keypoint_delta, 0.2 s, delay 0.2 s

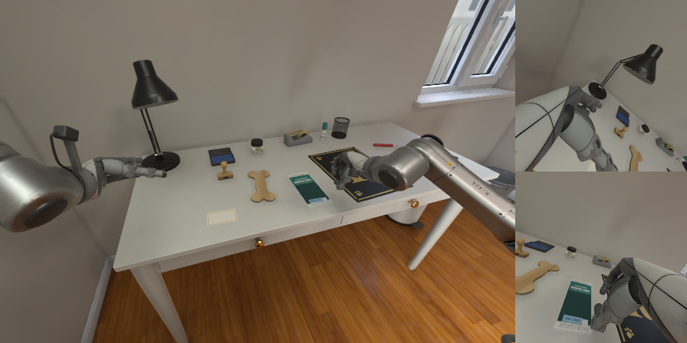R 248 418 563, -25 91 32, 1 -33 94, 9, tips 17 32 122, 18 68 123, 7 47 81, -11 43 71. L -258 282 425, 64 40 66, 77 -24 -60, 104, tips 9 10 133, 25 -112 135, 6 -113 135, -11 -113 131. Camera 541, 0 57 82, 100 0 0

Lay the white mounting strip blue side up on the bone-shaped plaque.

R454516541546513454537526447t500500500i499500500m500500500r500500500 L500500500500500499500500500
